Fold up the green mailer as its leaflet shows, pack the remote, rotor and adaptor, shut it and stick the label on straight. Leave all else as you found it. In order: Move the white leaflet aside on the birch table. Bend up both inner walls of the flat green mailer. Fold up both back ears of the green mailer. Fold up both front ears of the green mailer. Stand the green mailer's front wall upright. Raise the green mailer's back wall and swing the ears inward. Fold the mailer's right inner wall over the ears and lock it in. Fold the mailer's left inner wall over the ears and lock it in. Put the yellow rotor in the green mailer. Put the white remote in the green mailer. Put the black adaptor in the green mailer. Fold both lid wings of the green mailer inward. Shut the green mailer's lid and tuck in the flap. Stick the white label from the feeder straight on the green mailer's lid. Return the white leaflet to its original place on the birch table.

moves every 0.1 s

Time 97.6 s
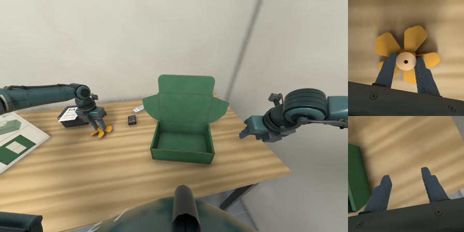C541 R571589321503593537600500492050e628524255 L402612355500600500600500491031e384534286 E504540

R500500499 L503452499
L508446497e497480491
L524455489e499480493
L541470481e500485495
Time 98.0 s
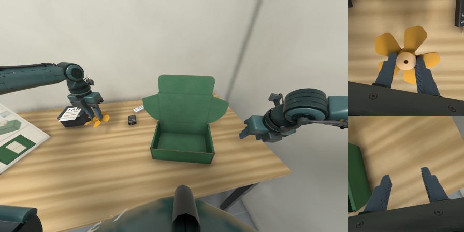C541 R571589321503593537600500492050e628524255 L409592352500600500600500491031e383526283 E504540

L551485476e502489499
L555495474e505493504
L557500473e509492508
L556500474e512492511
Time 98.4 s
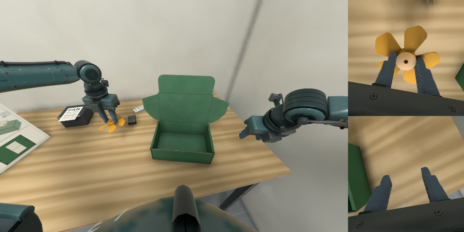C541 R571589321503593537600500492050e628524255 L433589340500600500600500491031e385522283 E504540

L556500474e517490515
L557500473
L557499473
L557499474
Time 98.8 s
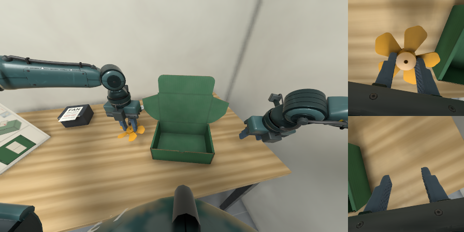C541 R571589321503593537600500492050e628524255 L458589329500600500600500491031e393517291 E504540

L556500474499500500500e536487522
L552500475
L542499480
L530500486
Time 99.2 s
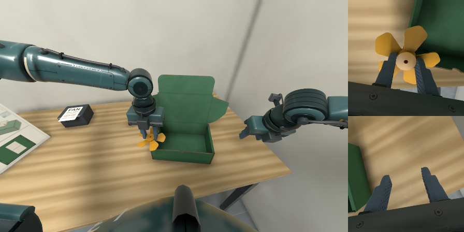C541 R571589321503593537600500492050e628524255 L479589319500600500600500491031e408513299 E504540

L515500493
hold
L500500500
L500500500
B501500500
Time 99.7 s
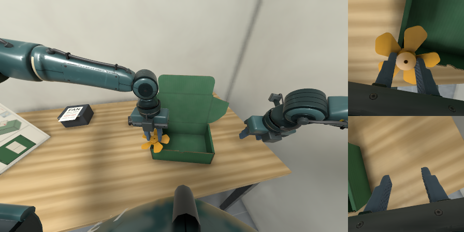C541 R571589321503593537600500492050e628524255 L481589318500600499600500491031e411512301 E504540

B509500500
B522500500
B530500500
B527500500
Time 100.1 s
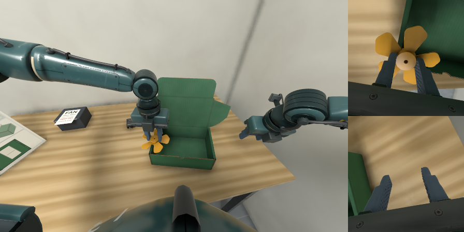C541 R571589321503593537600500492050e628524255 L481589318500600500600500491031e411512301 E504540

B513500500
hold
hold
hold
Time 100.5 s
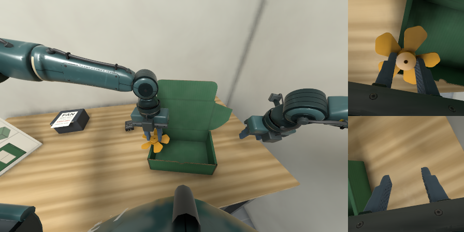C541 R571589321503593537600500492050e628524256 L481589318500600499600500491031e411512301 E504540

hold
hold
hold
L512501504
